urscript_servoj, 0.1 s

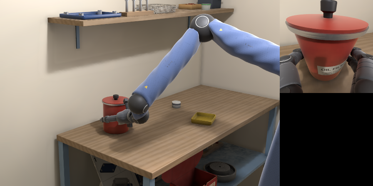R joints 113 -6 -140 92 -73 -41 -54, 987 -18 68, 88 -33 -34, -35 -94 -1, 121, tips 0 -74 178, 15 69 179, -15 69 178. Torso joints 599. Base. Camera -293 1249 708, 64 -72 -27, -74 -67 1
servoj([1.9715, -0.0964, -2.4365, 1.6100, -1.2791, -0.7127, -0.9444])
rq_move(53)
set_thumb([0.000, -0.074, 0.178])
set_index([0.015, 0.069, 0.179])
set_middle([-0.015, 0.069, 0.178])
set_torso([0.599])
set_base([0.000, 0.000, 0.0000])

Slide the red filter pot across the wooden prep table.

servoj([1.9864, -0.0964, -2.4311, 1.6881, -1.3220, -0.7369, -0.8774])
rq_move(79)
set_thumb([0.000, -0.038, 0.178])
set_index([0.015, 0.039, 0.178])
set_middle([-0.015, 0.039, 0.178])
set_base([0.000, 0.000, 0.0004])
